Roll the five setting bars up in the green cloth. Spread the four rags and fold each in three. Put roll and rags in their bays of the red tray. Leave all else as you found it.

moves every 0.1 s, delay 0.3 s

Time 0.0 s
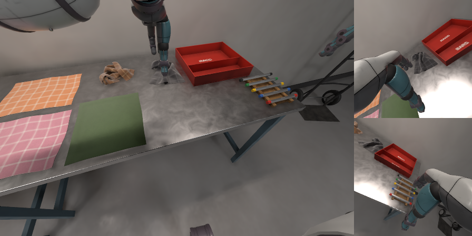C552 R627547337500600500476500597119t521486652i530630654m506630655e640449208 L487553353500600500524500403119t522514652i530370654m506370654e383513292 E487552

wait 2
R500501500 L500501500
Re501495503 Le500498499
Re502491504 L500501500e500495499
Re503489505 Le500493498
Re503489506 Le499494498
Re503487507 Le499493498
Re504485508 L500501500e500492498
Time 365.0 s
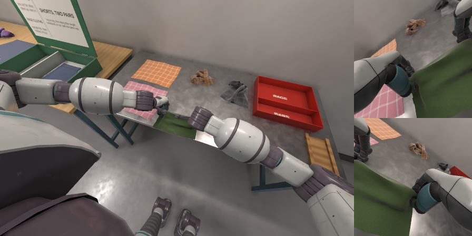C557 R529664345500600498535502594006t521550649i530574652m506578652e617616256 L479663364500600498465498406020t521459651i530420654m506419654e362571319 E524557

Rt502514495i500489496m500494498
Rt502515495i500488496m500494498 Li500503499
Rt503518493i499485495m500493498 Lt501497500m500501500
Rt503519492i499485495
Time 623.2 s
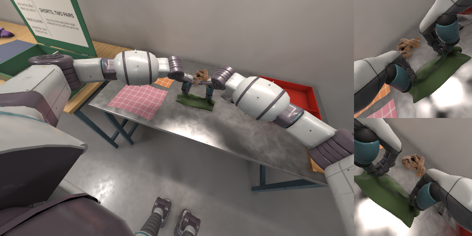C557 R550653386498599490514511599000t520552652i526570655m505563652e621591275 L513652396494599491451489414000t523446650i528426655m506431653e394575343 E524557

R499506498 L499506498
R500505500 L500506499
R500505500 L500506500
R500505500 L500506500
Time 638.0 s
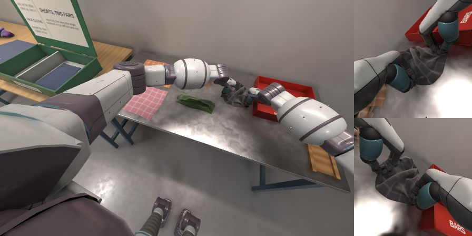C557 R615663382501600502534498594000t520558649i529568654m506564651e642590247 L583663402502600501424502436000t521446651i529429654m506431652e454587351 E524557

R499487500m500495498e504492501 L496487498500499500500
R499484499500501500500t501490504i501500500m500504503e504490501 L494484499500497500500e492491504
R498480498t501494504i501496501m500501503 L491481499500495501500e490489504
R497476496499502500500m500500502 L489476498499493501500e489489504
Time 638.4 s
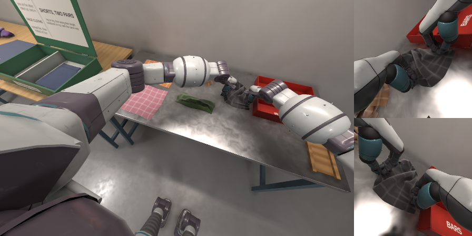C557 R614660382501600502534498594000t520558649i529568654m506565651e643589247 L582659402501600501424502436000t520446651i529429654m506431652e452585352 E524557

R496475494499503501500t501499501i500497499m500500501 L487475497499492501500e488491504
R495474494499503501500t502515495i499489495m500494498 L485474498499490501500e487491504
R496477495499502500500t502508497i500494497m500497499 L487477498499491501500e490491503
R498487498t501503499i500497499m500498499 L493487499500495501500
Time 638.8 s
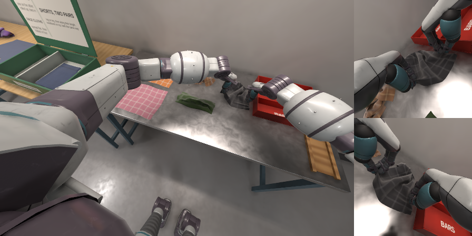C557 R614651381501600502535498594000t520552653i530567656m506566654e645585246 L579651401501600501428501431000t520446651i529429654m506431652e448581354 E524557

Rm500499500
Rt501502500
R501501500
Rt501502499
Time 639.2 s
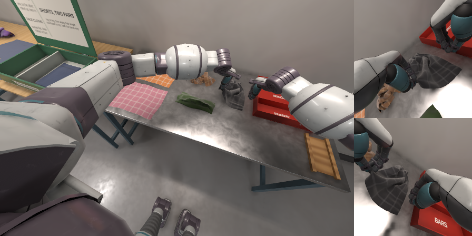C557 R612642379501600501538498592000t520553652i530566655m506564654e647581246 L574641401501600501436501423000t520446651i529429654m506431653e444578355 E524557

Ri500498500m500500499
Rt501501500
R500500500t501502499i500497499 L500500500
R500501501t501500500i500500499m500502501
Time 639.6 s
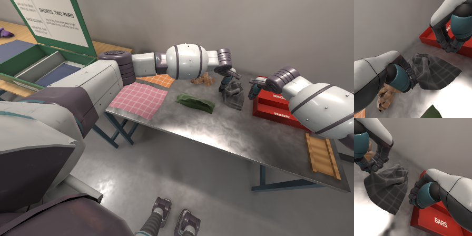C557 R612642379500600501538499593000t520552653i530566655m506564654e646581246 L574642400500600501436501423000t520446651i529429654m506431653e444578355 E524557

R498503501t501488501i500512501m500513502 L499501501
R497505501t501480501i500520501m500520501 L498502501
R496506501t501472500i500521500m500523500 L497502501
R495507501t500479499i500519499m500515499 L497502502500499500500
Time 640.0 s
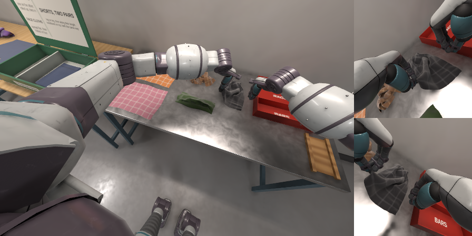C557 R612642379500600501538499593000t520552653i530566655m506565654e646582246 L574642400500600501436500423000t520446651i529429654m506431653e444578355 E524557

R494508502500499500500i500511499m500512500 L497503502
R494509502t500495500 L496504502
R494509502 L496504502
R493510502 L496503502500499500500
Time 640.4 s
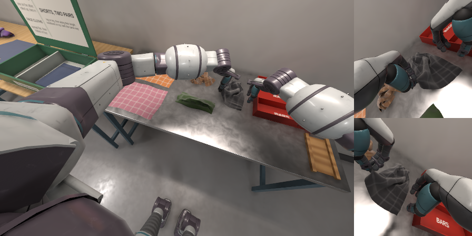C557 R611644379500600501538499592041t522527653i530588655m506588655e645583247 L573642401500600501437501423000t520446651i529429654m506431653e443578355 E524557

R493510502501499500500 L496504502
R494510502 L496503502
R494511501 L496504502t505476489
R494511502 L496503502500499500500
